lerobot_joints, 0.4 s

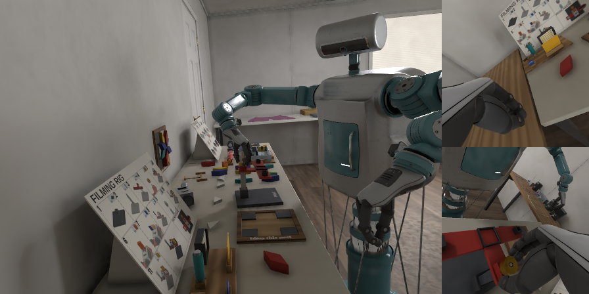R joints 107 47 -108 95 130 -63 -73, 462 -173 166, 2 -1 -100, -29 96 -1, 39, tips 15 20 125, 24 74 126, 6 74 125. L joints 53 106 -62 118 76 -36 26, 407 482 154, 0 1 -100, -100 -1 0, 0, tips 14 -44 124, 24 -51 125, 6 -53 125. Torso joints 290. Base. Camera 797 906 454, -22 -96 -19, -97 24 -8
{"right_j1.pos": 107.2, "right_j2.pos": 47.4, "right_j3.pos": -108.0, "right_j4.pos": 95.0, "right_j5.pos": 130.4, "right_j6.pos": -62.8, "right_j7.pos": -73.3, "right_grip.pos": 40, "right_thumb_x.pos": 15.3, "right_thumb_y.pos": 19.9, "right_thumb_z.pos": 124.6, "right_index_x.pos": 23.8, "right_index_y.pos": 73.6, "right_index_z.pos": 125.7, "right_middle_x.pos": 6.0, "right_middle_y.pos": 73.8, "right_middle_z.pos": 125.4, "left_j1.pos": 53.3, "left_j2.pos": 105.5, "left_j3.pos": -62.0, "left_j4.pos": 118.4, "left_j5.pos": 75.9, "left_j6.pos": -36.3, "left_j7.pos": 25.9, "left_grip.pos": 0, "left_thumb_x.pos": 14.4, "left_thumb_y.pos": -43.8, "left_thumb_z.pos": 123.7, "left_index_x.pos": 24.2, "left_index_y.pos": -50.7, "left_index_z.pos": 125.3, "left_middle_x.pos": 6.4, "left_middle_y.pos": -52.9, "left_middle_z.pos": 125.0, "t1.pos": 290.1, "forward.pos": 0.0, "left.pos": 0.0, "turn_left.pos": 0.0}

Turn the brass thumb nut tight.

{"right_j1.pos": 104.0, "right_j2.pos": 31.4, "right_j3.pos": -105.3, "right_j4.pos": 76.9, "right_j5.pos": 131.3, "right_j6.pos": -92.6, "right_j7.pos": -112.7, "right_grip.pos": 41, "right_thumb_x.pos": 15.0, "right_thumb_y.pos": 19.3, "right_thumb_z.pos": 124.6, "right_index_x.pos": 23.7, "right_index_y.pos": 73.7, "right_index_z.pos": 125.7, "right_middle_x.pos": 6.0, "right_middle_y.pos": 74.3, "right_middle_z.pos": 125.4, "left_j1.pos": 53.3, "left_j2.pos": 105.5, "left_j3.pos": -62.1, "left_j4.pos": 118.4, "left_j5.pos": 75.9, "left_j6.pos": -36.2, "left_j7.pos": 25.9, "left_grip.pos": 0, "left_thumb_x.pos": 15.4, "left_thumb_y.pos": -46.9, "left_thumb_z.pos": 122.8, "left_index_x.pos": 23.7, "left_index_y.pos": -48.5, "left_index_z.pos": 125.1, "left_middle_x.pos": 6.3, "left_middle_y.pos": -51.4, "left_middle_z.pos": 124.9, "t1.pos": 290.4, "forward.pos": -0.1, "left.pos": -0.2, "turn_left.pos": 0.0}
